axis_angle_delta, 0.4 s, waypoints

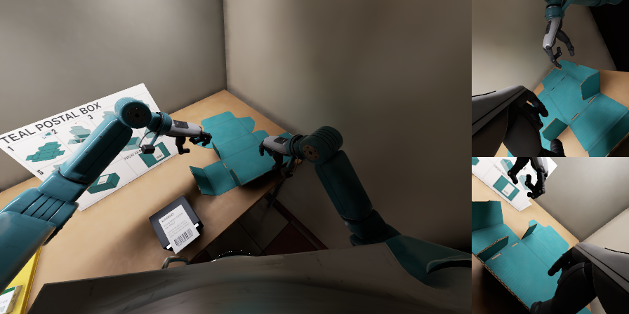R 431 -154 955, 6 3 -100, 89 45 7, 33, tips 15 14 124, 15 81 126, 6 43 74. L 484 95 981, 2 -7 -100, -33 94 -7, 27, tips 16 -18 106, 16 -76 107, 6 -44 74. Base. Head -6 54. Camera 121 -7 1415, 59 -6 -81, -10 -99 0

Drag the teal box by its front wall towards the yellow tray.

right position: 0.3 -1.4 -4.2; rotation: 0.04 -0.04 -1.00 3.3; thumb: 0.0 0.0 0.0; middle: 0.0 0.0 0.0
left position: 0.0 0.0 0.0; gripper: 2.7; thumb: 0.0 0.1 0.0; index: 0.0 0.1 0.0; middle: 0.0 0.0 0.0
